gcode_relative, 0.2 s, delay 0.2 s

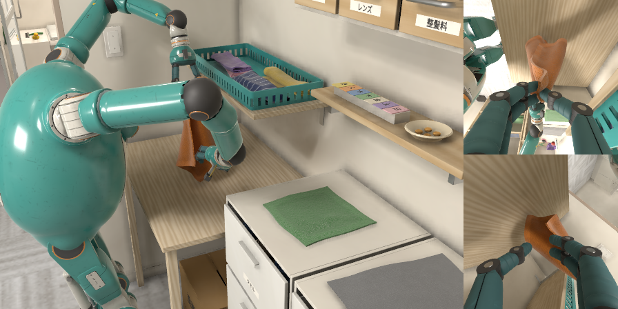R 393 -98 173, 0 86 -50, -73 34 59, 27, tips 0 -23 145, 12 21 147, -12 21 147. L 399 92 353, 0 -38 -93, 100 0 -1, 0, tips 0 6 143, 12 -8 145, -12 -8 146. Base. Camera -68 -1414 868, 34 83 -43, 92 -39 -3

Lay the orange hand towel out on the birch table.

T1 G91 G1 X-0.6 Y2.8 Z-1.2 A-0.2 B6.8 C-3.9 S26.8
